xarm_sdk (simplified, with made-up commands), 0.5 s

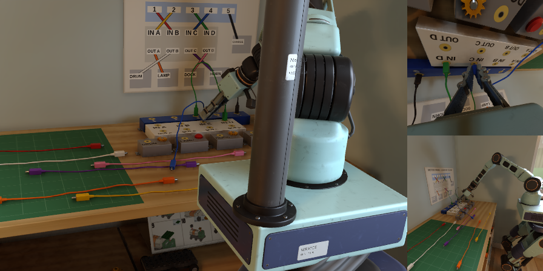R 718 -114 67, 58 34 -74, -50 86 0, 12. Base. Camera -597 453 501, 87 -37 -34, -37 -93 6
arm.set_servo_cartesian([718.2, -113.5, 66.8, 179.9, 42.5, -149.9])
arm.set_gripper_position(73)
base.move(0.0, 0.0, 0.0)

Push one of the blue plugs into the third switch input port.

arm.set_servo_cartesian([718.1, -112.5, 48.4, 179.8, 42.2, -150.1])
arm.set_gripper_position(0)
base.move(0.1, 0.0, 0.0)
